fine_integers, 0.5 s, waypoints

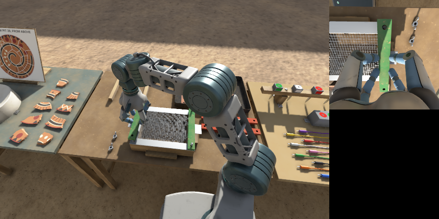R 431 366 113, 0 0 -100, 67 74 0, 42, tips 0 -30 157, 31 0 157, 0 30 157, -31 0 157. Base. Head 9 50. Camera 16 175 688, 64 10 -77, 16 -99 0
43054,36559,11330,11294,29311,-58,4174,0,-3038,15688,3079,0,15697,0,3036,15686,-3082,0,15666,0,0,0,1562,8722

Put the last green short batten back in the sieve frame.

42999,36597,10795,11406,29287,-20,2678,0,-1734,15188,1068,0,14827,0,1117,14831,-1096,0,14793,34,0,-2,1561,8719
